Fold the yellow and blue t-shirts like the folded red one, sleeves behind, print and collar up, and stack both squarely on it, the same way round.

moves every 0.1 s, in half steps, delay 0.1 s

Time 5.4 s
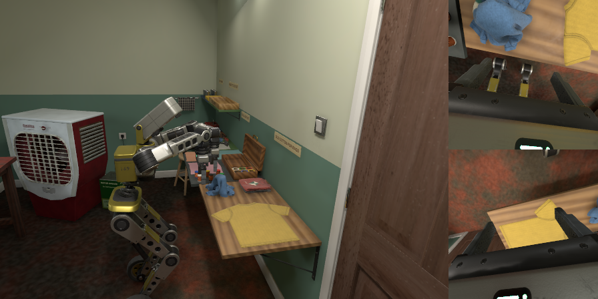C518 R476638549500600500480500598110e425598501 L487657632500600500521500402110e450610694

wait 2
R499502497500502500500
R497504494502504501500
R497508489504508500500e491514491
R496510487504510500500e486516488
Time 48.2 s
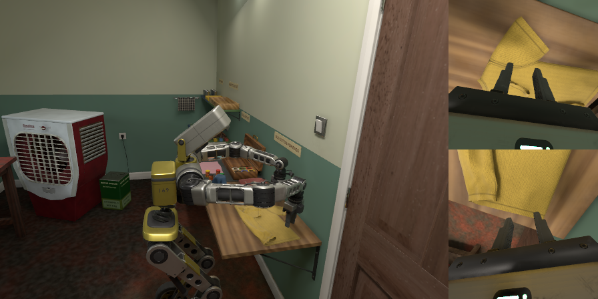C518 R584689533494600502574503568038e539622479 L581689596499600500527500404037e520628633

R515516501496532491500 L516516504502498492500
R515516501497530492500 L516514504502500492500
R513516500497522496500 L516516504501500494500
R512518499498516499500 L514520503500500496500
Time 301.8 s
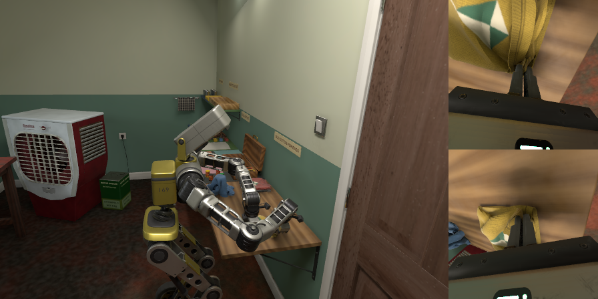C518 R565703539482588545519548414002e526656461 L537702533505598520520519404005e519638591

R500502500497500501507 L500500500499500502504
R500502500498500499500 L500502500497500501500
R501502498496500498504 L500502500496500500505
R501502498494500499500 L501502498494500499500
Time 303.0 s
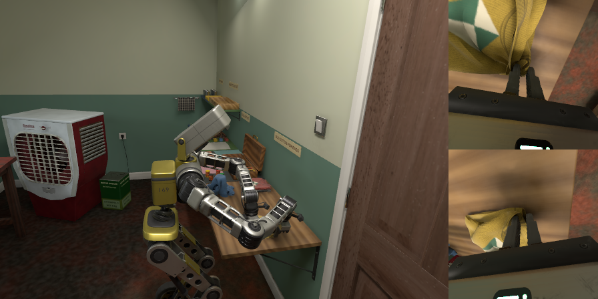C518 R566704534485594529519532407013e528654463 L538704528508600500520498402013e521641598

R505502482488500496500 L504502479484500496500
R504502479488500496500 L505502478484500496500
R504502479489500499500 L505504478484500496500
R504502479489500499500 L504502479484500496500
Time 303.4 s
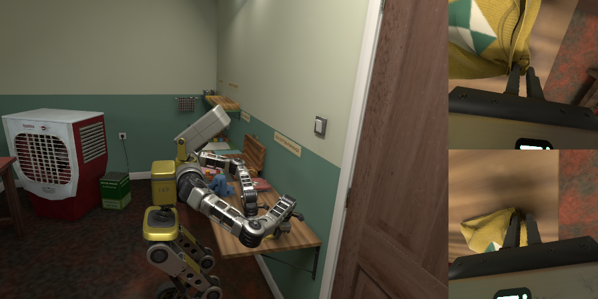C518 R567705529487597520520522405013e528652463 L539704523511598487520485403013e521643601

R506498480490500497500 L504500484486500497500
R504486479490500497500 L502490488488500498500
R503474481494500499500 L504476488489500499500
R504460484496500500500 L503460490492500498500
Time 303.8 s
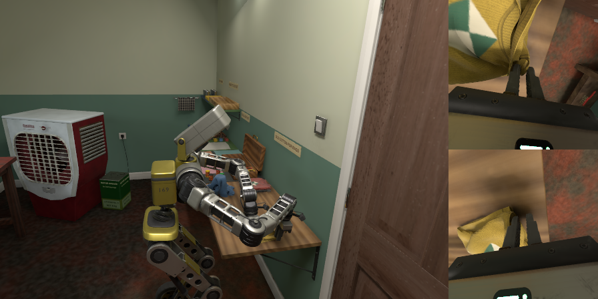C518 R568703525488598514520516403013e529651462 L540703520513597479520476405013e521644603

R503450486496500500504 L501450494494500499504
R501446489496500500500 L499448502498500499500
R502448492496500500500 L501448507502500501500
R503452495496500498500 L499452511504500500500
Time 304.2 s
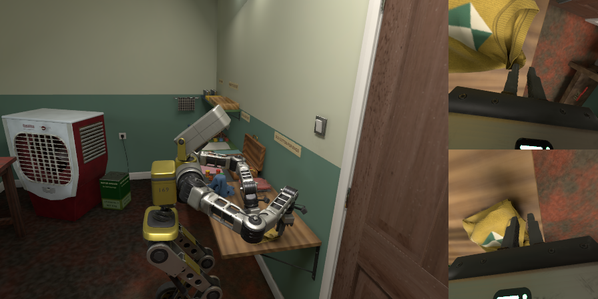C518 R569691522489599510520512403017e529645461 L540691520514596476520473406017e522638605

R501458498496500498503 L499458511504500500503
R499468497 L497468510504500502500
R498478499497500501500 L496476507
R501488498
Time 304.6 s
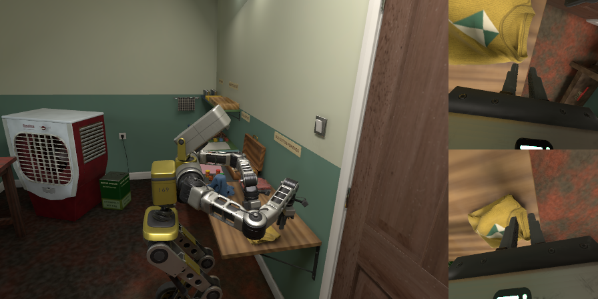C518 R569684522490599509520511403020e530643462 L539684522513597478520476405020e522634605

hold
L500500500
hold
hold
R501500498500496500500 L501500503500496500500
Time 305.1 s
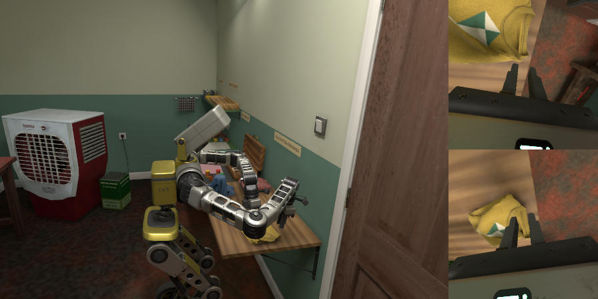C518 R569683522489599508520510403020e531642462 L539683522513597478520476405020e522633606

R502498492501492498500 L502498510499492502503
R503494486502488496500 L502496517500486504500
R503492481502484496500 L503494520499480506505
R502492479502480496500 L503494524498476508500
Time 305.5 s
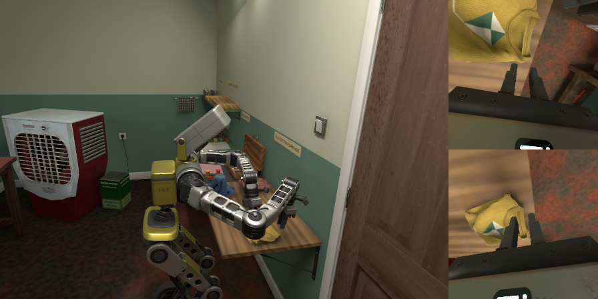C518 R569682520490599508527510404020e530642461 L540682525512597479528476407026e523633607

R501492476503478495503 L501494528497472510503
R502490474503476495500 L503496529499470511500
R500490473503476495500 L502496526499470511503
R499492475503476495500 L502496526497470510500
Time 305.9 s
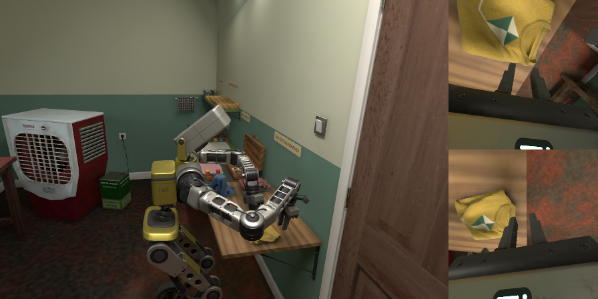C518 R570680514492599508543511411023e527641457 L540681530510597480548478415032e523633612

R499494477503476495500 L502498526497472510503
R497494480503476495500 L503498524499472511500
R495494479501478494500 L504500522499470511503
R495496479501478494500 L502500522498470508500
